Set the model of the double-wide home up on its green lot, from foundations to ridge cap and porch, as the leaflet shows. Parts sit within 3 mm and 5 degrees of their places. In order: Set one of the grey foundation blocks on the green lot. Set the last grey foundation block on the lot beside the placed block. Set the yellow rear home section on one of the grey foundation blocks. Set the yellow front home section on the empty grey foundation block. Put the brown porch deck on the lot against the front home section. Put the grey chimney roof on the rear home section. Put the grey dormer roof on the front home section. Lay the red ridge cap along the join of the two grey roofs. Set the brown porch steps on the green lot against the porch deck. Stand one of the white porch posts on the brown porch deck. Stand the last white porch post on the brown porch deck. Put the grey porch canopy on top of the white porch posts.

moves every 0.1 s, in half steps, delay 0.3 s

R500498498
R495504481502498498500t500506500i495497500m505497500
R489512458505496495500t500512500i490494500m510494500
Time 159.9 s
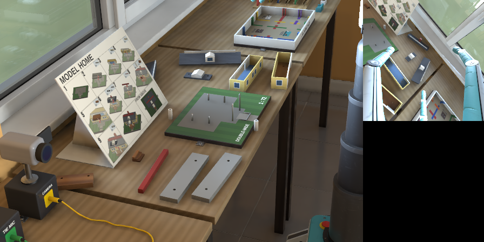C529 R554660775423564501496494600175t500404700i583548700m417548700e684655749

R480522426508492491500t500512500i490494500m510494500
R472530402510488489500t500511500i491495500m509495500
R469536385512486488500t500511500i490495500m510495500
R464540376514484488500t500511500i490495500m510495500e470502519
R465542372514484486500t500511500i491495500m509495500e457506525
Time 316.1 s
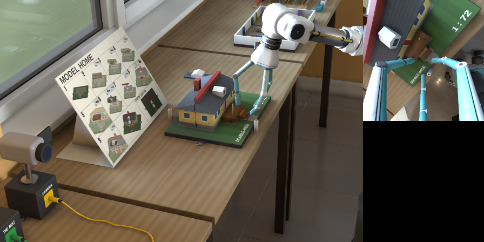C529 R544721668475596491593521470055t500465699i529516700m471516700e648678691

R520504477475490482500e482482560
R515512484482492487500e488480559
R510516489e494482546
R505514493494498497500e499488528
hold
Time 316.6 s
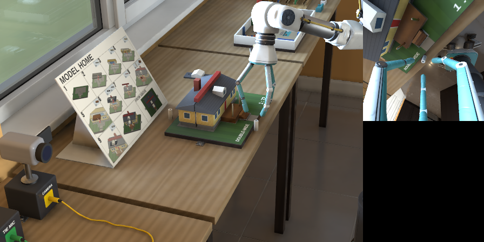C529 R550721661491595470597502476055t500465699i529516700m471516700e643676699

R500502498498500500500
hold
hold
hold
Rt500504500i493496501m507496501
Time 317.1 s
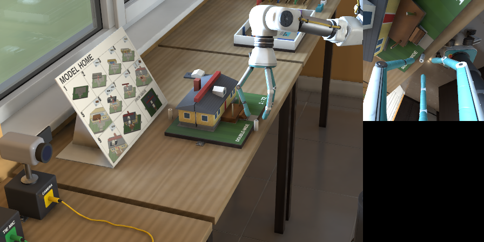C529 R550723660493594467597499477055t500465699i529516700m471516700e643675703

hold
Ri492496500m508496500
Ri491495499m509495499
Ri491495499m509495499
Ri492495499m508495499
Ri493496499m507496499
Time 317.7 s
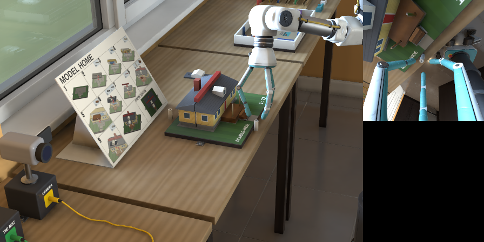C529 R550723660493594467597499477041t500468699i521512701m479512701e643675703

R502498498
Rm503499500
hold
hold
hold
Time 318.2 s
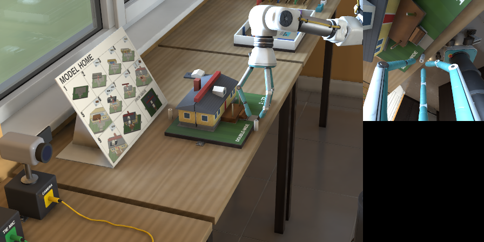C529 R550723660493594467597499477024t500468699i510506699m490506699e643675703

R501502496
R501508496
R501512494500498502500
R501512496
R501512496
R500514498
R500514498
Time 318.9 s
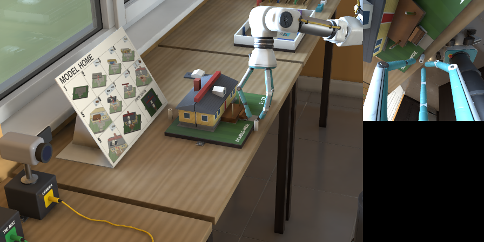C529 R550725660492594467597500477023t500468699i510506699m491506699e644674702

R500514498
R500512498
R500512498
R500512498
R500514498e503502492
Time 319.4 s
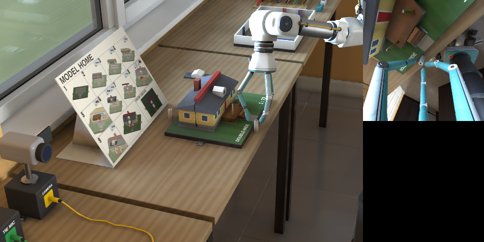C529 R550728660492594467598500478023t500468699i510506699m491506699e644674702

R502512498
R500510498
R500506498
hold
hold
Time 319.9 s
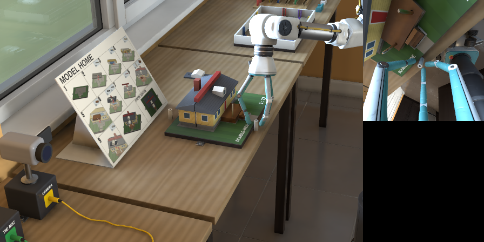C529 R550731660492594467598500478023t500468699i510506699m491506699e645675701

hold
Rt500503500i498499500m502498500
Rt500505500i496498500m504497500
Rm504497500
Rt500505500i496498500m504498500
Rt500505500i496498500m504498500
Rt500505500i496498500
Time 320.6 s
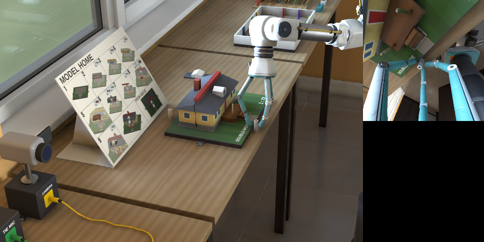C529 R550731660492594467598500478017t500472699i507504699m493504700e645675701

Rt500505500
Rt500505500
Rt500505500
Rt500502499i495497498m505498498
Rt500507498i488493495m512494495
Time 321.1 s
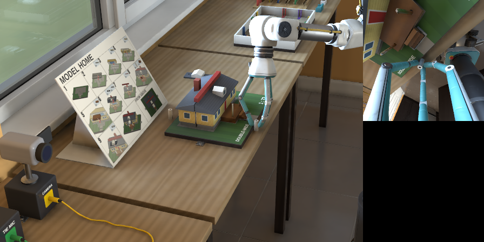C529 R550731660492594467598500478009t500479699i505503700m495502700e645675701

Rt500512496i482490492m518490492
Rt500513495i482489491m518490491
Rt500514495i482489491m518491491
Rt500513496
hold
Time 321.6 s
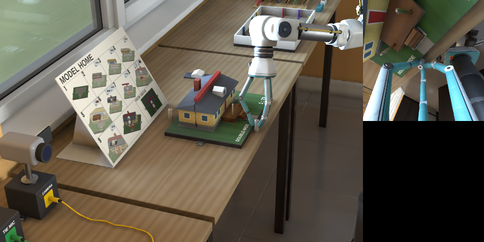C529 R550731660492594467598500478004t500481699i502502699m498500699e645675701

hold
R498474500502508500500t500508498i489491494m513494494
R492450501502516498500t500506499i491492496m510496496
R481430507505536497500t500505499i493493496m509498497e484516477
R470426511507554497500i492493496e475526457
